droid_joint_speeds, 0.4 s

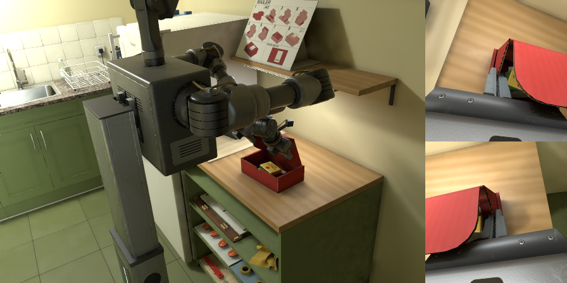R joints 88 2 -117 106 -71 -46 12, 533 -42 146, 60 4 -80, 7 -100 0, 2. L joints 90 16 -123 119 -72 -51 19, 518 167 145, 60 4 -80, 6 -100 0, 2. Torso joints 895. Base. Camera -344 -984 843, 45 78 -43, 84 -53 -8

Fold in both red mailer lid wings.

[-0.02, -0.17, -0.25, 0.04, -0.09, -0.29, 0.40, 0.99, -0.02, -0.32, -0.35, 0.02, -0.22, -0.28, 0.66, 1.00, 0.003, 0.000, 0.000, 0.000]
